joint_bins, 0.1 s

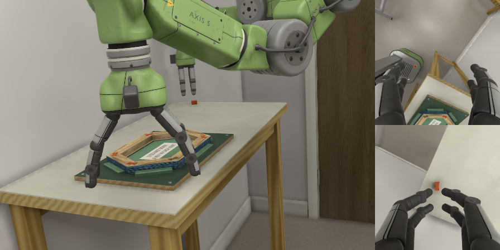R joints 15 27 37 31 142 116 8, 613 -342 53, 0 0 -100, -47 88 0, 17, tips 18 -17 147, 18 16 147, -18 16 146, -18 -17 147. L joints 61 -17 60 75 73 -162 -138, 269 528 111, 0 0 -100, 87 49 0, 126, tips 19 74 146, 18 -74 146, -18 -74 146, -18 74 146. Torso joints 784. Base. Camera -62 1024 326, 44 -86 -25, -90 -43 -9

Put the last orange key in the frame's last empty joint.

128 130 125 128 130 125 129 34 128 128 128 128 128 128 128 128 128 128 128 128 128 128 128 128 128 128 128 255 128 128 128 128 128 128 128 128 128 128 128 128 128 128 128 128
